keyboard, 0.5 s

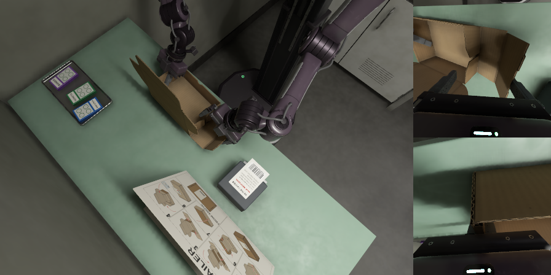R -154 877 541, -39 85 -35, 67 0 -75, 9. L 34 808 326, -42 89 19, 62 43 -66, 110. Base. Camera 902, 1 94 34, 100 -1 0

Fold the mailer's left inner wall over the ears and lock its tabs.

R> x9 L> a20 f8 w22 k7 l7
